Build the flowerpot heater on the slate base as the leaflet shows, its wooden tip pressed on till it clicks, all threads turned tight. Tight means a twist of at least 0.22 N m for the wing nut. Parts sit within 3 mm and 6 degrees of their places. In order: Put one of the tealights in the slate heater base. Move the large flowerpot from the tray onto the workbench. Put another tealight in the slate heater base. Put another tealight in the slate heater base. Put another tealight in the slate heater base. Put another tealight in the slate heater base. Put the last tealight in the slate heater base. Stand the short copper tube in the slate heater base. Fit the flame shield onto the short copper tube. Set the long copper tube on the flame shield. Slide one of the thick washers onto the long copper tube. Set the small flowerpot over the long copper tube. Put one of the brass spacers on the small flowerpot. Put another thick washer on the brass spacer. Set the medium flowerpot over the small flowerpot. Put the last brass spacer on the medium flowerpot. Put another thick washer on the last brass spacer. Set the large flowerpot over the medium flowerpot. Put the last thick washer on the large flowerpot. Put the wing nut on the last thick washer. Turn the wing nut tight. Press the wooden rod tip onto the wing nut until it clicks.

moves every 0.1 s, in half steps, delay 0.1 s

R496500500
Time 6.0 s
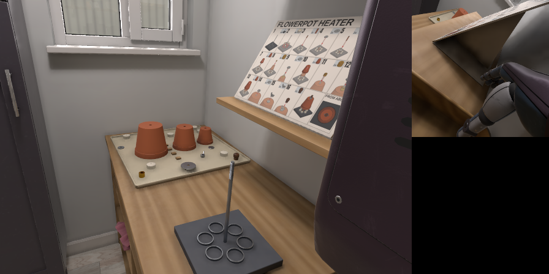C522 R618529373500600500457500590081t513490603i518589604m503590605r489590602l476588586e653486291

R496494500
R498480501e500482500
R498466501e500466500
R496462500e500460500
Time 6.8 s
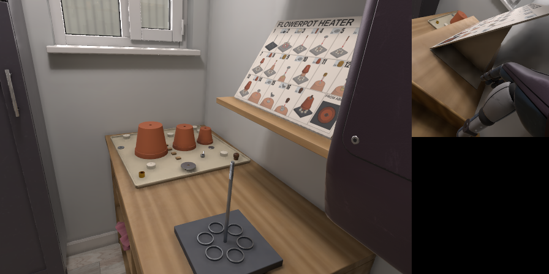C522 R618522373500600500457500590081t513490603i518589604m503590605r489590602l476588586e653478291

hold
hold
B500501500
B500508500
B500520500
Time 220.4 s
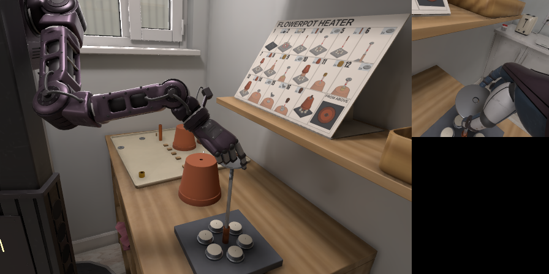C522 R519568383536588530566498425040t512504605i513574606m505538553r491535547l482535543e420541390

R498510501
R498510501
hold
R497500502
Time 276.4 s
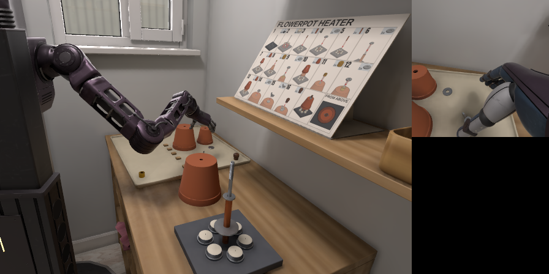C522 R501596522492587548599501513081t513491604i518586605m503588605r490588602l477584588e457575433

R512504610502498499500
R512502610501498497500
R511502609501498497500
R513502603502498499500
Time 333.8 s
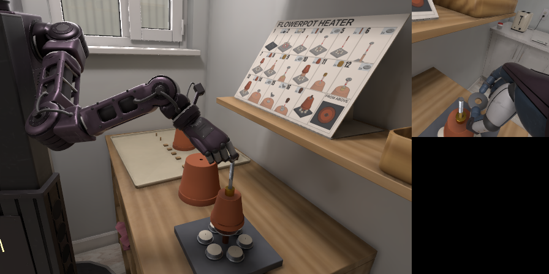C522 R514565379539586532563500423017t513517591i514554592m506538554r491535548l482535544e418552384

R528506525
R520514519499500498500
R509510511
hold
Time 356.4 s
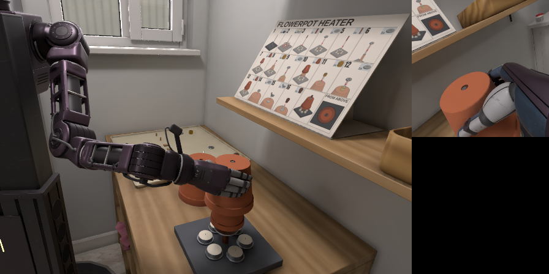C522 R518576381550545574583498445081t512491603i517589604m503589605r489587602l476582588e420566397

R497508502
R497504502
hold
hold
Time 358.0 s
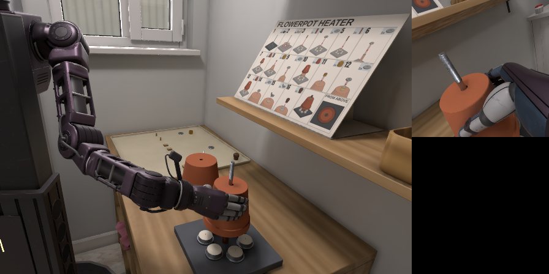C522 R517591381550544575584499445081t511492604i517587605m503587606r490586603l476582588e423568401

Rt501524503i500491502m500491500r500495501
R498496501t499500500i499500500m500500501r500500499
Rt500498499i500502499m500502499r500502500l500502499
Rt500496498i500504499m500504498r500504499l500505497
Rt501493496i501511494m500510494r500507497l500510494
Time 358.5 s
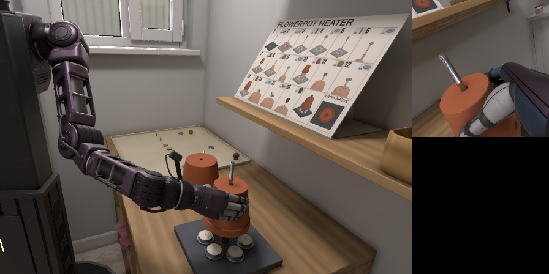C522 R518591381550544575584499445081t511489603i517588604m503589605r490588602l476584588e423568401

R496496500t504487493i501514492m500513493r500510494l499513491
R493486495t505490494i501511492m500510494r500509495l500510492
R486474487t502494496i500508494r500508495l500506495
R482462480i500502497r500505497l500503497
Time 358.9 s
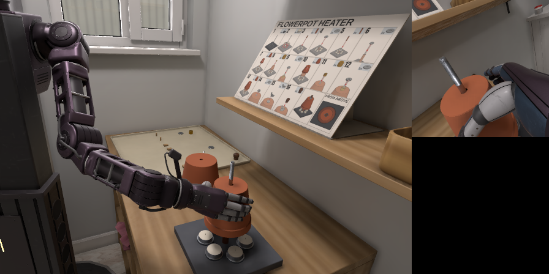C522 R517589380550544575584499445081t515477596i518602597m503602598r490599597l476597579e422567400

R476454474t499499500i500499500
R470450467
R465450462t498500499l500502498
R469460469t499500499
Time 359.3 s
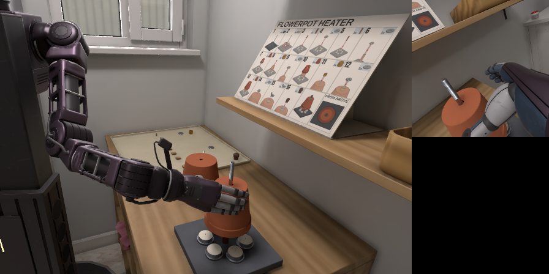C522 R512580374550544575583499445081t514476596i518602596m503603597r490603595l476597579e418565395

R478470478
R487484489
hold
hold
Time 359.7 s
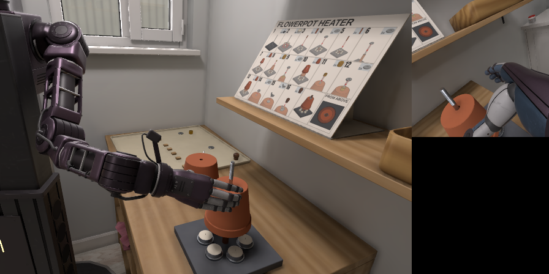C522 R508575369550544575583499445081t513476595i518602596m503603597r490603594l476599577e415562392

hold
Rm500499500
Rt500503503i499497503m500487502r500493502l499500500
Rt501507505i497492505m501454495r500463503l501483510
Rt501511506i496488506m501442478r501438483l504451507
Rt500510505i497490505m502454467r502444462l506438483
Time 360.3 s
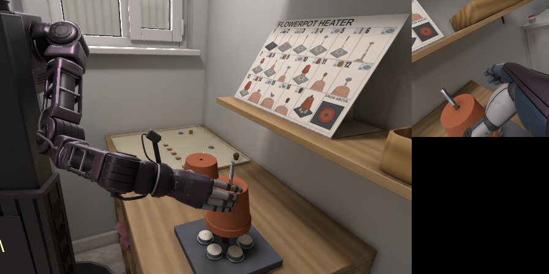C522 R508575369550544575583499445081t513479598i516599599m503583599r490589598l476594581e415562392

Rr502472463l505456463
Rr501493481l502483469
Rt499501501m500498494r500499495l500499486
Rm500500495r500500498l501500497
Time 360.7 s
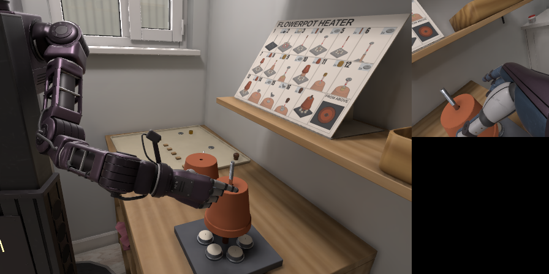C522 R508575369550544575583499445062t513489603i513589604m505537567r491534560l482532555e415562392

R499490510500498500500t500509500i499492500m500500497r500500496l501501497
R500478525498494501500t500513496i499489497
R502462545497490502500t500513494i499488492
R503444563495486503500i500488487e499498498
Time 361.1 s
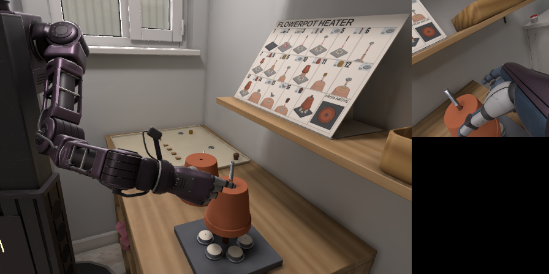C522 R509573371548544576584499447051t513495603i513580604m505537563r491534557l482533550e415562392

R506434575493482504500t500500494i501489491
R508428583493480504500t504494492i501497495
R507426586494480506500i500497499
R508426583496480505500t500503489
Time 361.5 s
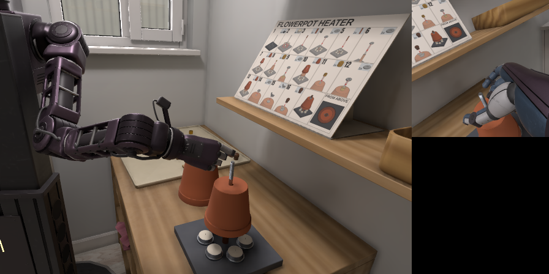C522 R510561386538549578590500457031t513509602i513567592m505537563r491534556l482533550e415561390

R508426583495480503500t500503499i500495499m500500499
R507426586493480504500t500512500i502487496m500500498r500500498l500500499
R506428584493480504500t500501497i500501500m500499500r500500499l500499500
R506430579496482505500i499504501m500500501
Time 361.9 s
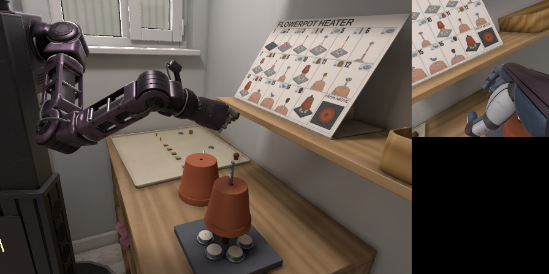C522 R512546403525554580595501469025t513512595i514561590m505537562r491534555l482533550e420555387

R506440568496484505500m500500501r500500501l500500501
R504456551495488503500t500500499i499500500e538474499
R500472532498492501500t500502499i500501500
hold
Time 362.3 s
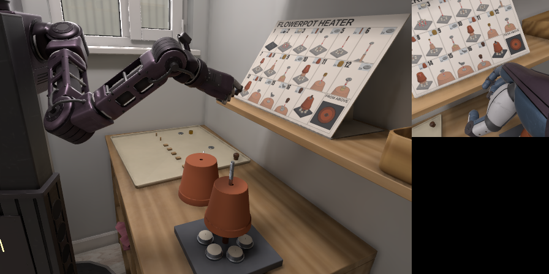C522 R513534417514558580598504480027t513511591i513564591m505536563r491534556l482533550e428547385

R498496505t500501500
hold
hold
hold
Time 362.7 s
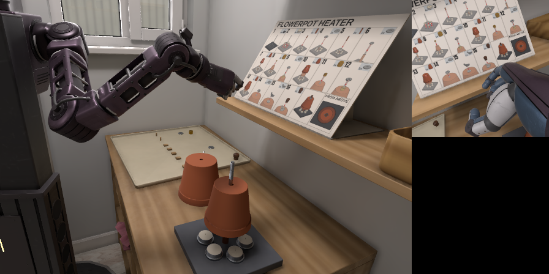C522 R513533419513558581598504482025t513513591i513565591m505536563r491534556l482533550e430547385

R497504502
R497516502e500516500
R497528502e502530499
R497538502e502540499
R497546502e501544502
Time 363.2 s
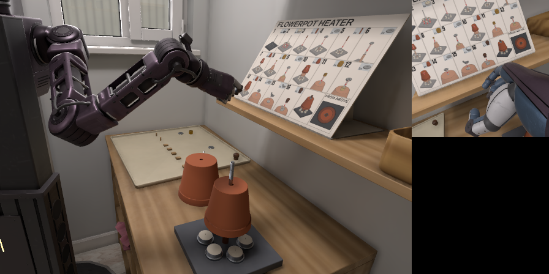C522 R513536419513558581598504482025t513513591i513565591m505536563r491534556l482533550e429550385

R497554502e498548504
R497546502e501544502
R498542501e503542501
R498542501e503542501
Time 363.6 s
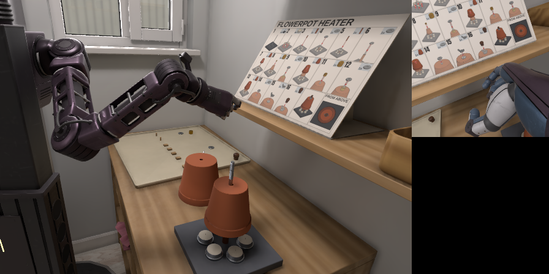C522 R513547419513557581598504482025t513513591i513565591m505536563r491534556l482533550e429560386

R498540504e503540501
R498536504e502538499
R497538502e502540499
R498540501e503542501
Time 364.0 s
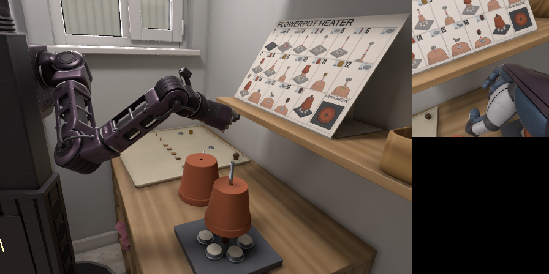C522 R513555419513558581598504482025t513513591i513565591m505536563r491534556l482533550e429569386

R498540501e503542501
R497542502e501542502
R497540502e500540500
R497538502e502538499
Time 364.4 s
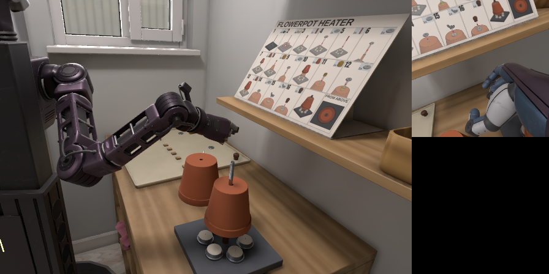C522 R513564419513557581598504482025t513513591i513565591m505536563r491534556l482533550e429578386

R498538501e503540501
R498538501e503540501
R498536504e503538501
R498530504e503534498
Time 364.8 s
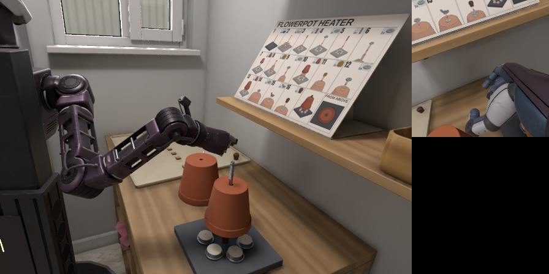C522 R513573419513557581598504482025t513513591i513565591m505536563r491534556l482533550e429586386

R497518502e505524497
R498506501
hold
hold
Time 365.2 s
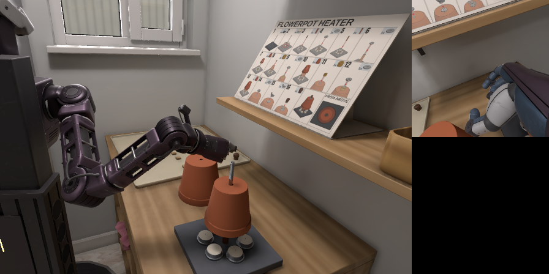C522 R513577419513558581598504482025t513513591i513565591m505536563r491534556l482533550e430591385

hold
hold
B500500506
R497500502 B500500521
B500500538
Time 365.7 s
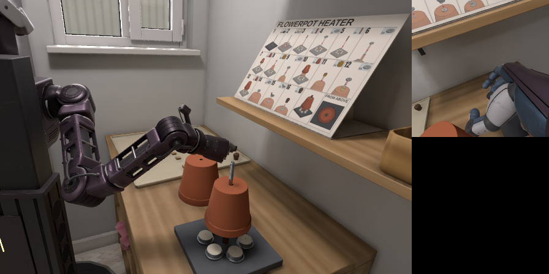C522 R513577419513557581598504482025t513513591i513565591m505536563r491534556l482533550e430591386

B500500551
B500500555
B500500549
B500500536
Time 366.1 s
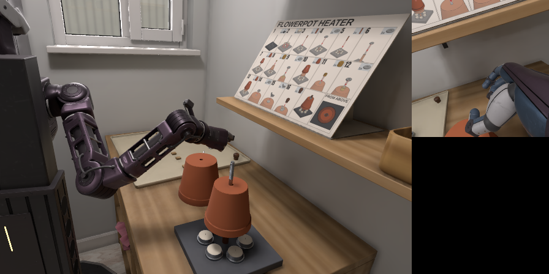C522 R512577441501558582600504496025t513513591i513565591m505536563r491534556l482533550e434591396

B500500518
hold
hold
hold
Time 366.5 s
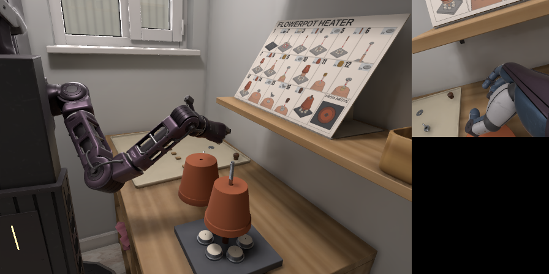C522 R511577451495558582600504503025t513513591i513565591m505536563r491534556l482533550e436591401

hold
R496504521
R495512544497498499500
R494522570496498500500
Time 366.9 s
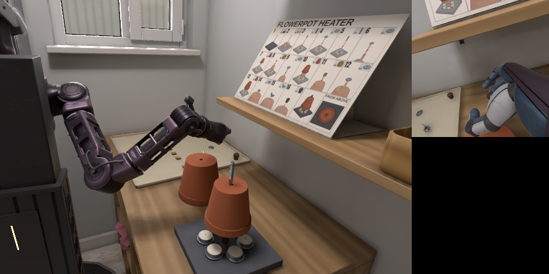C522 R511578452496557582600504503025t513513591i513565591m505536563r491534556l482533550e436592401

R493528589496498500500
R492532599496496500500
R493532605493496499500
R493532605493496499500
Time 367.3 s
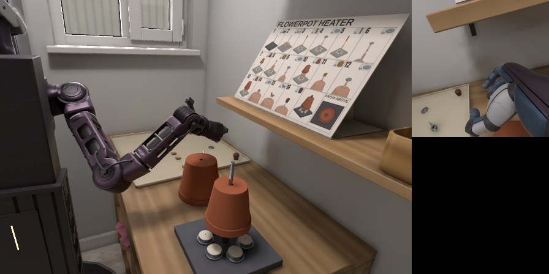C522 R510583469494560580600504505025t513513591i513565591m505536563r491534556l482533550e440595407

R491532606496496500500
R491534606496496500500
R491534606493498499500
R492532603493498499500
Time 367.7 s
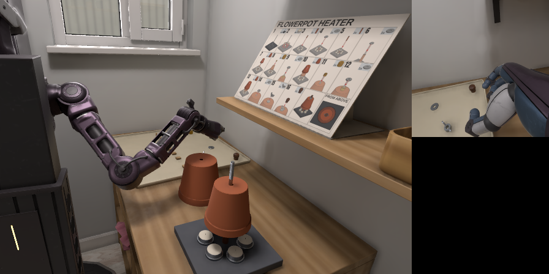C522 R509591491491563577600505508025t513513591i513565591m505536563r491534556l482533550e446598417

R492532603496496500500
R491532606496496500500
R490532607493498499500
R486532605493498499500
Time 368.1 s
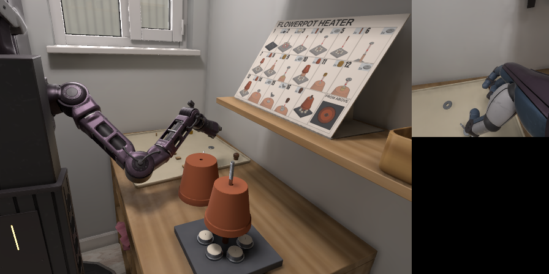C522 R508598513489567574599505510025t513513591i513565591m505536563r491534556l482533550e452600430

R483530604493496499500
R480528603495496498500
R477528605494494497500
R473526603493492495500
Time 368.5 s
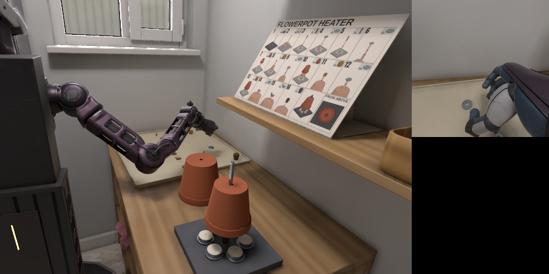C522 R505605535487570570599506512025t513513591i513565591m505536563r491534556l482533550e457599446

R469526603493492495500e515478574
R464524603491492496500
R462524604491492496500
R462522602493492495500
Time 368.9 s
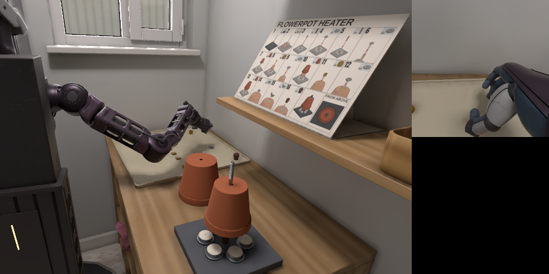C522 R499611557486575565598503518025t513513591i513565591m505536563r491534556l482533550e459595462

R461522601493492495500
R463520597493492495500
R465518589493492495500
R473514570495494496500
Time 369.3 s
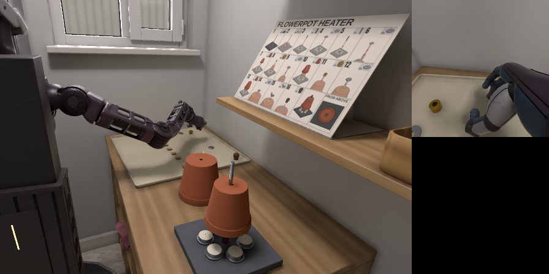C522 R491616578485579560597501523025t513513591i513565591m505536563r491534556l482533550e458590481

R479510549496496498500
R487506526
R493500508500498500500
hold
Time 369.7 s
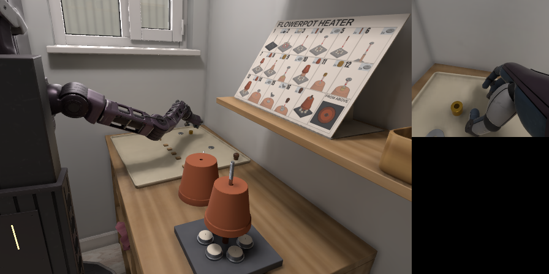C522 R487618590485581556596500526025t513513591i513565591m505536563r491534556l482533550e453588493

hold
hold
hold
R498500497
hold
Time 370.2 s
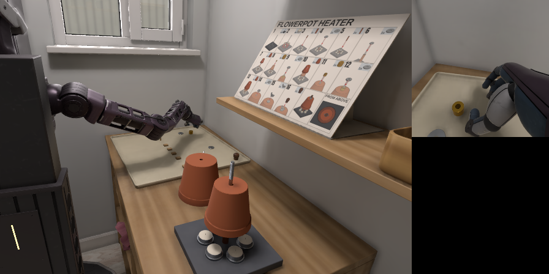C522 R487618590484581557596500527025t513513591i513565591m505536563r491534556l482533550e452588493

R498498497
hold
hold
hold
R495508512
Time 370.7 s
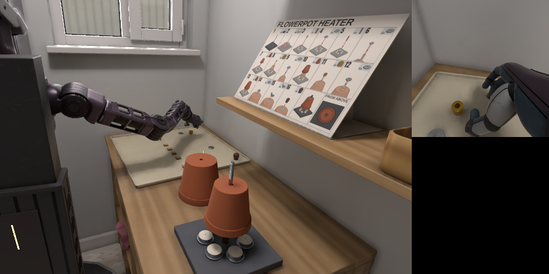C522 R487618589484581557596500527025t513513591i513565591m505536563r491534556l482533550e453588492

R491520528
R487532542
R484538546
R487538535
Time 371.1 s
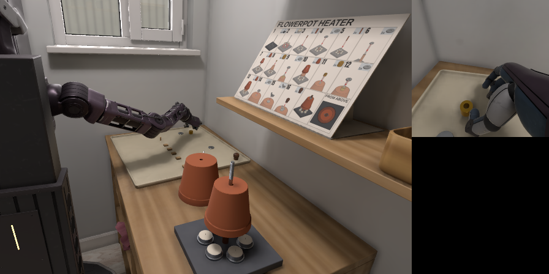C522 R485624596484581556596500527025t513513591i513565591m505536563r491534556l482533550e448588499

R492534518
R496532505
R497528499
R499518498
